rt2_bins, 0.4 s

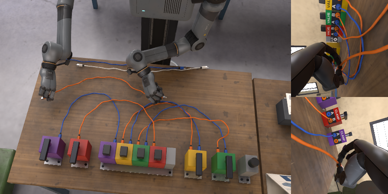R 499 -494 70, 51 -41 -75, 84 44 33, 1, tips 16 33 107, 25 57 109, 6 45 63, -14 43 56. L 434 44 61, 8 74 -67, -99 -4 -15, 1, tips 16 -33 107, 25 -57 109, 6 -44 67, -13 -40 59. Base. Camera 992 -3 1234, -43 -2 -90, -10 99 2

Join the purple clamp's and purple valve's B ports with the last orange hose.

0 161 143 134 134 118 179 254 128 128 128 128 128 128 128 128 128 128 128 128 181 80 137 143 157 49 255 129 123 125 128 133 124 128 127 126 128 127 126 128 128 128
